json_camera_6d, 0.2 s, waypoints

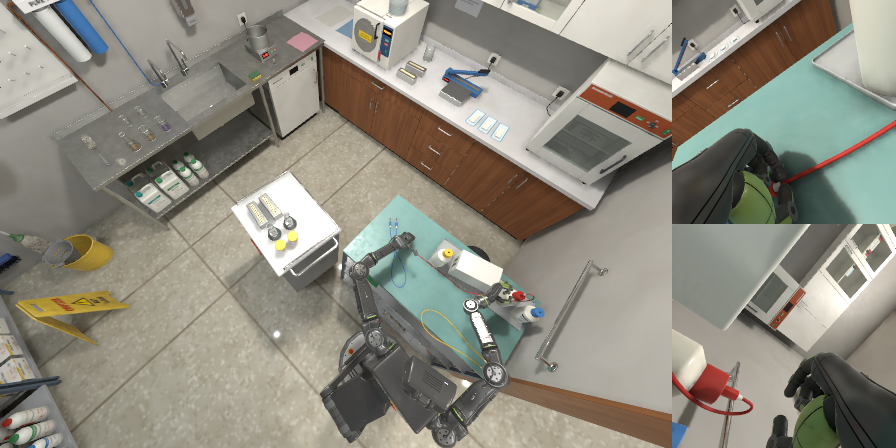R 874 343 1250, 97 15 -21, 20 -95 23, 12, tips 18 28 106, 17 66 108, 7 43 74, -10 40 66, -21 39 60. L 449 131 1603, 7 46 88, -70 66 -29, 0, tips 18 -36 106, 19 -53 108, 6 -44 67, -10 -41 60, -21 -40 54. Base. Camera 1513, 1 -40 -91
{"right": {"position": [0.874, 0.343, 1.250], "rotation": [0.164, 0.259, 0.952, 0.199, -0.954, 0.225], "gripper": 0.012, "thumb": [0.018, 0.028, 0.106], "index": [0.017, 0.066, 0.108], "middle": [0.007, 0.043, 0.074], "ring": [-0.010, 0.040, 0.066], "little": [-0.021, 0.039, 0.060]}, "left": {"position": [0.449, 0.131, 1.603], "rotation": [0.713, 0.598, -0.365, -0.698, 0.655, -0.289], "gripper": 0.000, "thumb": [0.018, -0.036, 0.106], "index": [0.019, -0.053, 0.108], "middle": [0.006, -0.044, 0.067], "ring": [-0.010, -0.041, 0.060], "little": [-0.021, -0.040, 0.054]}, "base": [0.000, 0.000, 0.000]}

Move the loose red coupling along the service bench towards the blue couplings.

{"right": {"position": [0.874, 0.343, 1.250], "rotation": [0.164, 0.259, 0.952, 0.199, -0.954, 0.225], "gripper": 0.012, "thumb": [0.017, 0.028, 0.106], "index": [0.017, 0.066, 0.107], "middle": [0.007, 0.043, 0.074], "ring": [-0.010, 0.041, 0.065], "little": [-0.021, 0.039, 0.059]}, "left": {"position": [0.449, 0.131, 1.603], "rotation": [0.713, 0.599, -0.365, -0.698, 0.655, -0.288], "gripper": 0.000, "thumb": [0.018, -0.039, 0.105], "index": [0.020, -0.049, 0.106], "middle": [0.006, -0.044, 0.067], "ring": [-0.010, -0.041, 0.060], "little": [-0.021, -0.040, 0.054]}, "base": [0.000, 0.000, 0.000]}
